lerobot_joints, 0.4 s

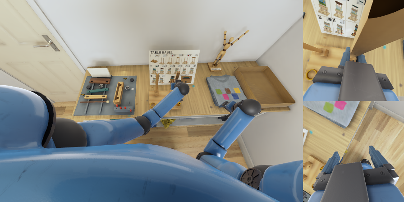R joints 26 6 121 0 -103 11, 473 -406 944, 35 -17 -92, -59 -81 -8, 94. L joints -36 27 73 -34 -71 52, 647 -51 901, 68 16 -72, 23 -97 0, 23. Torso joints 685. Base. Camera 92 14 1593, 47 10 -88, 21 -98 0
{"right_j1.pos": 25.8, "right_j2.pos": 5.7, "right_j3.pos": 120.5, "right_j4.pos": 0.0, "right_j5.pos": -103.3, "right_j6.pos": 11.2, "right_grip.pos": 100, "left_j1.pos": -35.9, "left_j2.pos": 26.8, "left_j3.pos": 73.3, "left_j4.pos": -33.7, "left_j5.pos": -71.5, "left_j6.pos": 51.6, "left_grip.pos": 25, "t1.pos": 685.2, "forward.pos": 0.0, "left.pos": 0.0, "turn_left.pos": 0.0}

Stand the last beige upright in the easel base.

{"right_j1.pos": 25.7, "right_j2.pos": 6.0, "right_j3.pos": 120.0, "right_j4.pos": 0.0, "right_j5.pos": -103.2, "right_j6.pos": 11.2, "right_grip.pos": 100, "left_j1.pos": -35.6, "left_j2.pos": 26.9, "left_j3.pos": 68.4, "left_j4.pos": -33.9, "left_j5.pos": -67.3, "left_j6.pos": 54.3, "left_grip.pos": 0, "t1.pos": 684.8, "forward.pos": 0.0, "left.pos": 0.1, "turn_left.pos": 0.0}
